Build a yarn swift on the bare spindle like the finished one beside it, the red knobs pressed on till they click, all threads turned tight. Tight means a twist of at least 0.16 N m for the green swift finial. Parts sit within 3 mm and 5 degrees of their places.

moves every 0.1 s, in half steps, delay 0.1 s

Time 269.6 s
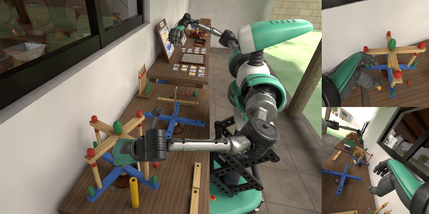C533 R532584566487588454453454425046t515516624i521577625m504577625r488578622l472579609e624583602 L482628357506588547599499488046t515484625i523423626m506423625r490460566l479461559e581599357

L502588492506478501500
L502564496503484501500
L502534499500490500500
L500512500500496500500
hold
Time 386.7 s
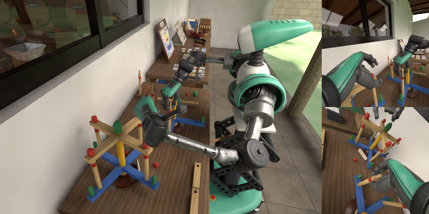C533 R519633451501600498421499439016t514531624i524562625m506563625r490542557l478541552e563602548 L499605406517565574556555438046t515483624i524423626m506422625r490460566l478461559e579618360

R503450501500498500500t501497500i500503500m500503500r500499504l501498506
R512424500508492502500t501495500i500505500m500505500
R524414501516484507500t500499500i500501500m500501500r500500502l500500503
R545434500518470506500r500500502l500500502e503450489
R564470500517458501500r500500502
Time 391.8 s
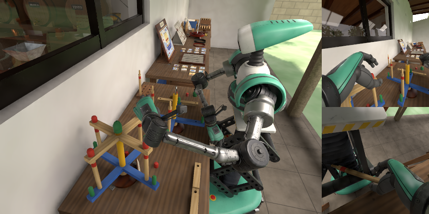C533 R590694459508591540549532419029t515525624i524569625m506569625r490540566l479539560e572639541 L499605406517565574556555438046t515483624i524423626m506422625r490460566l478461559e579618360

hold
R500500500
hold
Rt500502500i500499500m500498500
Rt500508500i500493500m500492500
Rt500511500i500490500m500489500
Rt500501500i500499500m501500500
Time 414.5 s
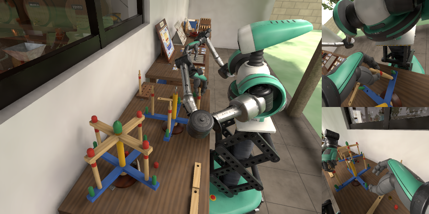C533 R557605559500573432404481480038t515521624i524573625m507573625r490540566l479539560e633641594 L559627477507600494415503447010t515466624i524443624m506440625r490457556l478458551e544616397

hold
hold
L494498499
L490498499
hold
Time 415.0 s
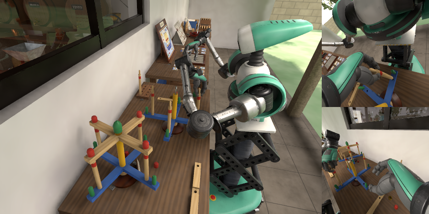C533 R557605559500573432404481480038t515521624i524573625m507573625r490540566l479539560e633641594 L558627477507600494415503447010t515466624i524443624m506440625r490457556l478458551e544616397

hold
hold
hold
L500500500
L500504500
L500508500
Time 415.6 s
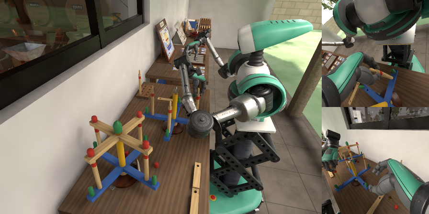C533 R557605559500573432404481480038t515521624i524573625m507573625r490540566l479539560e633641594 L557627477507600494415502447010t515466624i524443624m506440625r490457556l478458551e544616397

L500510500
L500510500
hold
hold
hold
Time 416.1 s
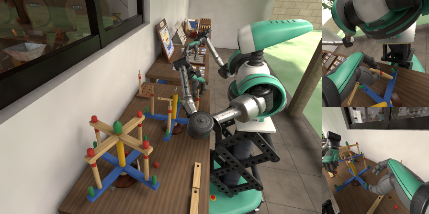C533 R557605559500573432404481480038t515521624i524573625m507573625r490540566l479539560e633641594 L557629477507600494415503447010t515466624i524443624m506440625r490457556l478458551e545617396

L505504497502500503500
L511510495503500505500
L515512493504500507500
L514512492504500507500t500492498i499503499m500505498
Lt500497499i500501499m500502499
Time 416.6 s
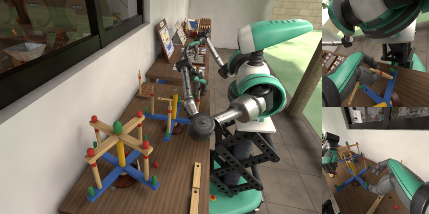C533 R557605559500573432404481480038t515521624i524573625m507573625r490540566l479539560e633641594 L559631476503600496415500447010t515466624i524443624m506440625r490457556l478458551e546618393

L503502498501500502500t500501500i500499500m500499500
Lt500501500i500499500m500499500
Lt500502500i500498500m500498500
L500500500t500502500i500497500m500498500
Lm500498500
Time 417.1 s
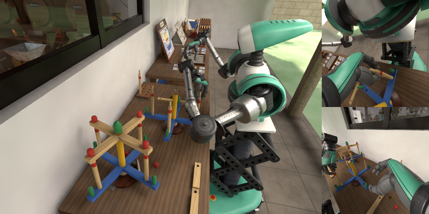C533 R557605559500573432404481480038t515521624i524573625m507573625r490540566l479539560e633641594 L560632475501600497415500447014t515468624i524441624m507438625r490457556l478458551e547618392

Lr500500501l500500501
R497500502 L500496500t500503500i500496501m500498500r500502504l500502504
R475498506504504500500 L498472501t500508500i500491501m500492500r500501503l500501503
R449494513512510500500i500499500 L497446507501498497500i500491501r500502506l501502505
R422490518517514501500 L499428524508494486500l500500503e484474524
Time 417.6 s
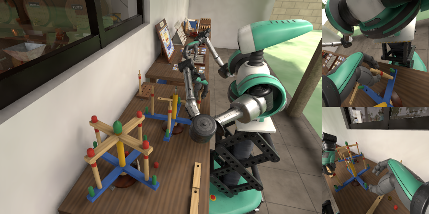C533 R553605560499575434403482482038t515521624i524573625m507573625r490540566l479539560e631637596 L560628476502600497415500447026t515474624i524433625m507432625r490458559l478460554e545616394

R403488523522518501500t500501500i500501500 L501420544515488474500r500500504l500500503
R394488526523520500500i500499500m500499500e452426525 L505422558523482465500t500501500i500499500r500500502l500500502
R392488527523522500500i500501500e428442509 L507428564527480460500r500500502
R388488525523522500500i500499500 L504434559530478458500r500500502
R387488523523520500500i500499500 L498438546531474459500r500500502l501500501
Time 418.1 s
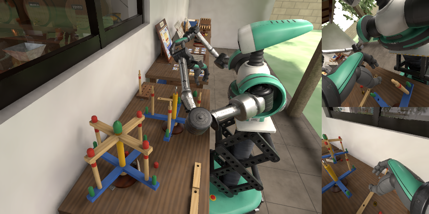C533 R528603567491586450401486494036t515521624i524573625m507573625r490540566l479539560e616621600 L562609489527595516427531439034t515477624i524429626m507428625r490459564l478460558e542616402

R389490522524520497500 L485446517533468465500
R389494522524520497500t500501500m500499500 L468456487534464472500
R390504519526520496500 L452470450532460480500l500501501e553532408
R390518517525520494500 L441484424528456488500e572522389
R394534512526518493500 L436492408524456492500e586512388
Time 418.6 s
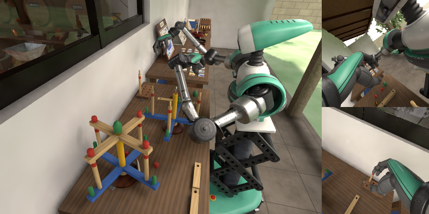C533 R499603575488595470401490508035t515522624i524572625m507572625r490540566l479539560e592612591 L554597488538577551459564435034t515477624i524429626m507428625r490459566l479461559e553624385

R401550507525516491500 L436496405520458495500e591506401
R411570504524512490500 L436498405517460497500e587514424
R420584500522510491500 L435500406515460498500e578530451
R431592496521508492500 L436504408507464496500e561538474
R442592494518508491500 L439508410499470491500e546520479
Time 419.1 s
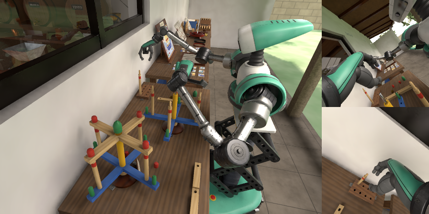C533 R474621577495600492402497518034t515522624i524572625m507571625r490540566l479539560e578609578 L535595463515565575489576436034t515477624i524429626m507428625r490459566l478461560e574629367

R455578493514506492500 L445508416494478487500e533496477
R470558493510502494500 L451512422489482483500
R485530495 L455512427488484481500
L456512429488486481500e505496497
L457512430490486480500e500498500
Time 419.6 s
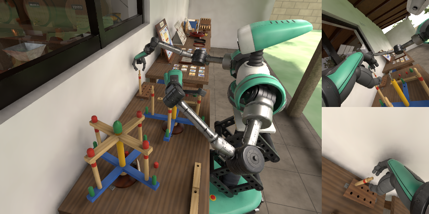C533 R467634577500600500402500520034t515522624i524572625m507571625r490540566l479539560e572609571 L521598442512568572511571431034t515477624i524429626m507428625r490459566l478461560e580627363

R500500500 L454512430492484479500e503488493
L453514428493484478500e507478489
L455512427495482477500
L455512427495482477500
L455512427497482476500
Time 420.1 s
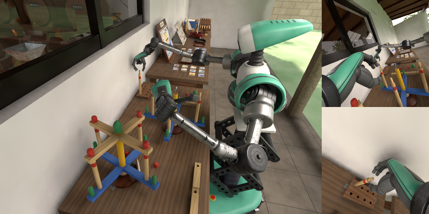C533 R467634577500600500402500520034t515522625i524572625m507571625r490540566l479539560e572609571 L509602423515569571535563431034t515477624i524429626m507428625r490459566l478461560e581623361

L453512428500482477500
L457512430501482478500
L465510444501486483500
L475506459502488487500
L486504478502494492500e499492498
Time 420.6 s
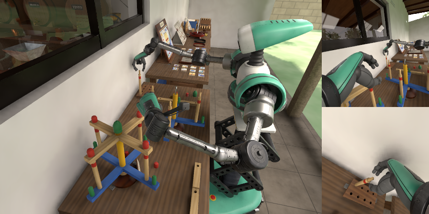C533 R467634576500600500402500520034t515522625i524572625m507571625r490540566l479539560e572609571 L500604408517566573554556437034t515477624i524429626m507428625r490459566l478461560e578620361

hold
hold
hold
R497522499500502500500
R496546498t500503500i500498500m500497500
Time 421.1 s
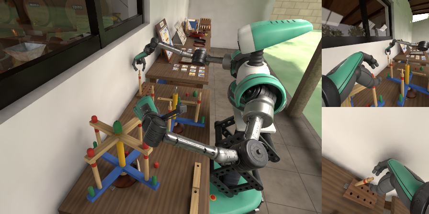C533 R467634577500600500402500521034t515522624i524572625m507571625r490540566l479539560e572610571 L499604406517565574556555438034t515477624i524429626m507428625r490459566l478461560e578619361

R496556498t500504500i500496500m500496500
R497548499
R500528500t500503499i500499500l500500499
Rt500508499i499497500m500496499r500501498l500501498
Rt500501500i499500500m500499500r500501500l500501500
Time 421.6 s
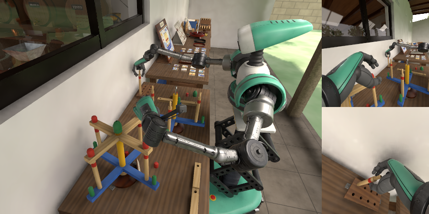C533 R466645576500600499402500521026t515527624i524568625m507568625r490540566l479539560e573614571 L499604406518565574556555438034t515477624i524429626m507428625r490459566l478461560e578619361

Rt500504499i500498500m500497499r500500499l500500499
Rt500501500i501497500m500496500r500500501l500500501
Rt500503500i501491500
Ri500496500m500496501l500500501
Ri500495500m500496500
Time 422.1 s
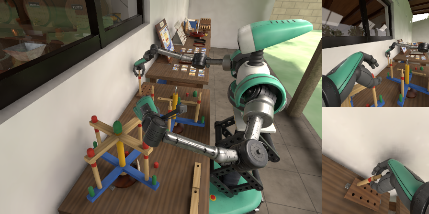C533 R466645576500600500402500521016t516531624i524562625m507562625r490540566l479539559e573614571 L499604406518565574556555438034t515477624i524429626m507428625r490459566l478461560e578619361

Rt500503500i500497500m500496500
Rt500501500
Rt500503499i499499499m500499499l500500499
Rt500508497i499498498m499497498r500500497l500500497
Rt501513496i499496498m499496498l501500497
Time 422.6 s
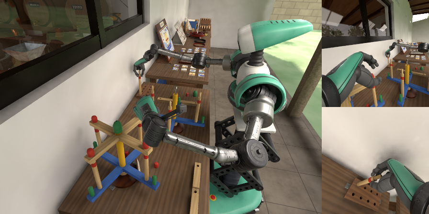C533 R466645576500600500402500521013t515532624i524560625m507559625r490541566l478539559e573614571 L499604406518565574556555438034t515477624i524429626m507428625r490459566l478461560e578619361

R500498500t501511497
R500486500i499495499m500495498r500500497l501501498
R500470500i499494499l501501498
R502462499m500494498r500500497l500500498
R502464499i499494498r500500497l500500498
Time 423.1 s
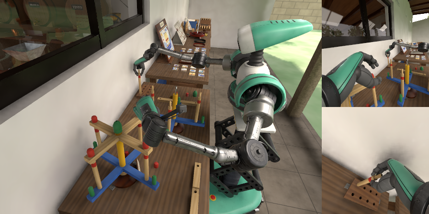C533 R466640576500600500402500521010t516534623i524560625m506559625r490540561l479540555e573612570 L499604406518565574556555438034t515477624i524429626m507428625r490459566l478461560e578619361

R500478500
R500490500t500510497m500495498r500501497l500501498
hold
hold
R516492488501492502500r499501499l500501498
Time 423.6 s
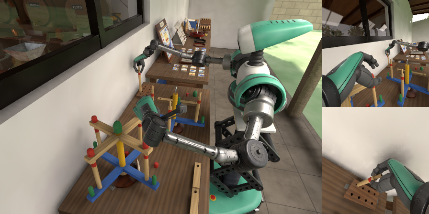C533 R466637576500600500402500521010t515534624i524560625m506558625r491541557l479541552e572611570 L499604406518565574556555438034t515477624i524429626m507428625r490459566l478461560e578619361

R532482473501484502500
R550474459500474500500
R561466450500466500500r500501499
R567462444498462501500e537514541
R567462442497462499500e534508535
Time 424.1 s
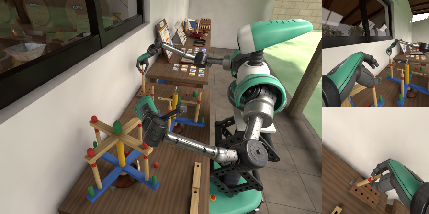C533 R477632567499600501400499501010t515534624i524559625m506558625r490542556l478542551e580616580 L499604406518565574556555438034t515477624i524429626m507428625r490459566l478461560e578619361

R567466442499462498500
R569470441499462498500
R570472442499462498500
R570476442497460499500
R569482441499460498500
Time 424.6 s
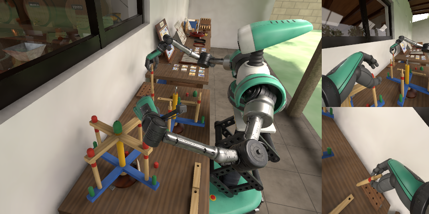C533 R495624552498600500405499468010t515534624i524559625m506558625r490543556l478542551e587619586 L499604406518565574556555438034t515477624i524429626m507428625r490459566l478461560e578619361

R567486442499462498500
R567492442499462498500
R568498443497462499500
R569502441497462499500
R569506441499460498500
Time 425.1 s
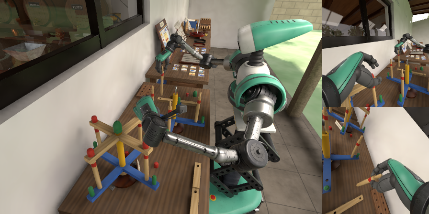C533 R512622537498600499421498438010t515534624i524559625m506558625r490543556l478542551e591622588 L499604406518565574556555438034t515477624i524429626m507428625r490459566l478461560e578619361

R569510441500460500500e512512504
R567512442500462500500e512512504
R566514443499464498500
R563514446499464498500
R551512457499470498500
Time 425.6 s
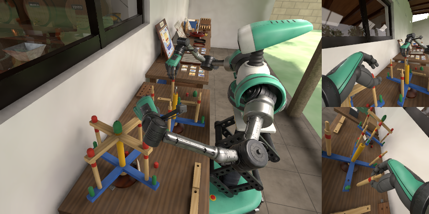C533 R531626520499600499449499414010t515534624i524559625m506558625r490543556l478542551e594626588 L499604406518565574556555438034t515477624i524429626m507428625r490459566l478461560e578619361

R537506468497478499500
R520504483
hold
hold
R500498500
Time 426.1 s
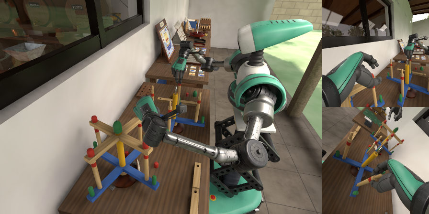C533 R536627516499600498457498410010t515534624i524559625m506558625r490543556l478542551e594627587 L499604406518565574556555438034t515477624i524429626m507428625r490459566l478461560e578619361

hold
hold
R501500502
R501504502
R501510502
R500512500
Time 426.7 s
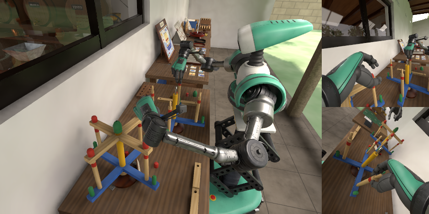C533 R536628516499600498457498410010t515534624i524559625m506558625r490543556l478542551e594628588 L499604406518565574556555438034t515477624i524429626m507428625r490459566l478461560e578619361

R500512500
R500508500
hold
hold
hold
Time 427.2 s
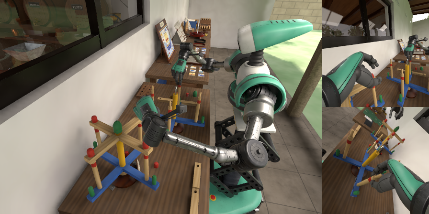C533 R536630516499600498457498410010t515534624i524559625m506558625r490543556l478542551e595629588 L499604406517565574556555438035t515478624i524428626m507428625r490459566l478461560e578619361

Lt500501500i500498500
Lt500508502i500490502m500495501r500502505l501500501
Lt500520502i499479502m499483502r499501523l502503513
Lt500529500i498471499m498474502r497473550l499491538
Lt500527497i497478498m498474500r497444550l493459547
Li498486497m498480498r498440531l491435529
Lr500458507l494444506
